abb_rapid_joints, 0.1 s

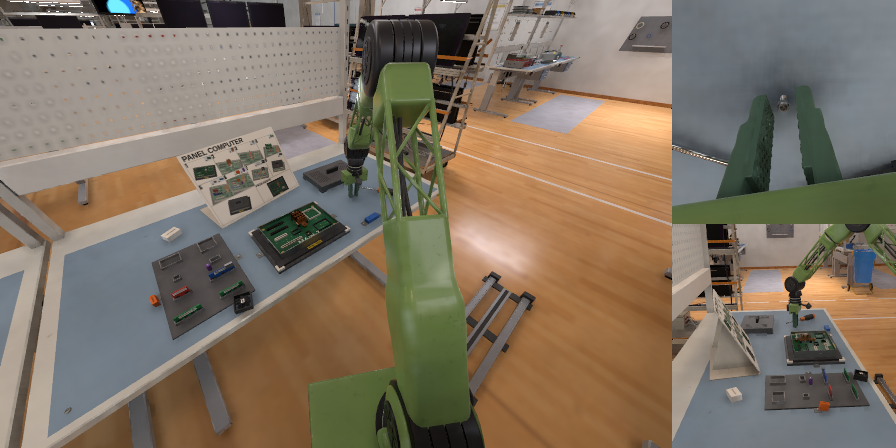R joints 3 41 98 0 41 -18, 882 -43 6, 0 0 -100, -26 97 0, 20. Torso joints 550. Base. Camera 23 181 618, 74 -12 -66, -16 -99 0
MoveAbsJ [3.0,40.7,98.1,-0.1,41.2,-18.0], vmax, fine, tool0;
g_MoveTo 19.8;
Set_torso [549.7];
Set_base [0.0,0.0,0.0];

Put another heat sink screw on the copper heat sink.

g_MoveTo 0.0;
Set_base [0.0,-0.1,0.0];
